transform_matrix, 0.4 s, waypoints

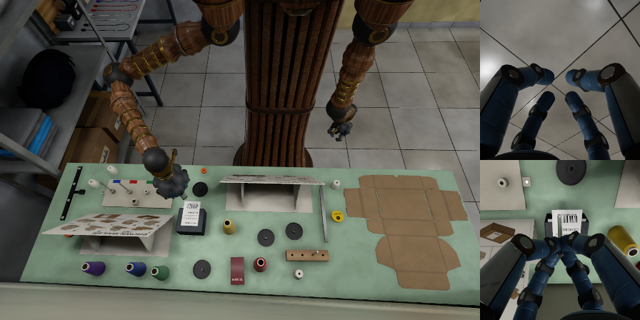R 490 -430 991, 0 1 -100, 71 71 1, 1, tips 0 -9 178, 10 -2 177, 0 11 179, -10 0 178. L -178 441 426, 0 0 -100, 0 -100 0, 30, tips 0 24 178, 25 0 179, 0 -25 179, -25 0 179. Base. Camera 845 -108 1975, -46 -7 -89, -6 100 -5
right matrix: -0.709 0.705 0.003 0.490 0.705 0.709 0.009 -0.430 0.004 0.008 -1.000 0.991; gripper: 0.001; thumb: 0.000 -0.009 0.178; index: 0.010 -0.002 0.177; middle: 0.000 0.011 0.179; ring: -0.010 0.000 0.178
left matrix: 1.000 0.000 -0.001 -0.178 0.000 -1.000 0.000 0.441 -0.001 0.000 -1.000 0.426; gripper: 0.030; thumb: 0.000 0.024 0.178; index: 0.025 0.000 0.179; middle: 0.000 -0.025 0.179; ring: -0.025 0.000 0.179
base: 0.000 0.000 0.000

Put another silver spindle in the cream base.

right matrix: -0.708 0.706 0.001 0.453 0.706 0.708 0.003 -0.576 0.002 0.003 -1.000 0.977; gripper: 0.000; thumb: 0.000 0.014 0.162; index: -0.022 0.004 0.152; middle: -0.001 -0.024 0.152; ring: 0.023 0.000 0.152
left matrix: 1.000 0.000 -0.001 -0.178 0.000 -1.000 -0.001 0.441 -0.001 0.001 -1.000 0.426; thumb: 0.000 0.025 0.178
